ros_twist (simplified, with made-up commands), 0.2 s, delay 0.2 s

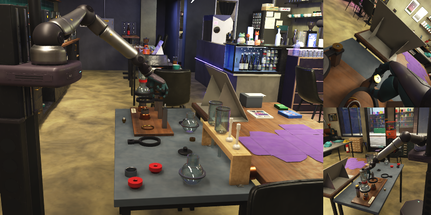R 466 496 153, 1 2 -100, 96 29 1, 39, tips 16 24 125, 26 73 126, 7 82 128, -10 40 66, -21 39 60. Base. Camera 595 -1231 544, -6 96 -26, 100 7 3

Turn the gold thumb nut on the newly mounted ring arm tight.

twist: {linear: {x: 0.004, y: 0.016, z: -0.002}, angular: {x: 0.00, y: 0.00, z: 0.00}}
gripper: {position: 0.029}
thumb: {thumb_x: 0.000, thumb_y: 0.000, thumb_z: 0.000}
index: {index_x: -0.004, index_y: -0.017, index_z: -0.006}
middle: {middle_x: 0.003, middle_y: 0.005, middle_z: 0.006}
ring: {ring_x: 0.000, ring_y: 0.000, ring_z: 0.000}
little: {little_x: 0.000, little_y: 0.000, little_z: 0.000}
cmd_vel: {linear: {x: 0.000, y: -0.004}, angular: {z: -0.01}}
